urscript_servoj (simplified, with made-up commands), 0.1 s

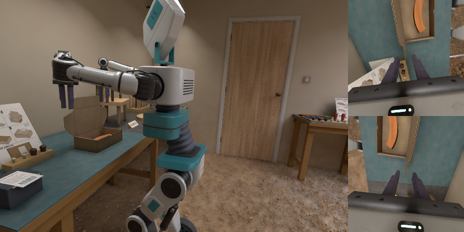R joints 97 17 -78 56 88 -105 -53, 585 -143 259, 0 0 -100, 100 5 0, 40. L joints 100 24 -83 65 94 -103 -44, 566 165 258, 0 0 -100, -100 -5 0, 40. Torso joints 312. Base. Camera -330 892 434, 34 -92 -20, -93 -36 5
right: servoj([1.6989, 0.2964, -1.3693, 0.9838, 1.5388, -1.8350, -0.9304])
right: rq_move(176)
left: servoj([1.7373, 0.4104, -1.4560, 1.1333, 1.6364, -1.8008, -0.7766])
left: rq_move(175)
set_torso([0.312])
set_base([0.000, 0.000, 0.0000])

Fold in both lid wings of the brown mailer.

right: servoj([1.6306, 0.3231, -1.3766, 1.0354, 1.5089, -1.7817, -0.9144])
left: servoj([1.6734, 0.4274, -1.4662, 1.1751, 1.5994, -1.7442, -0.7613])
set_base([0.000, 0.000, -0.0001])
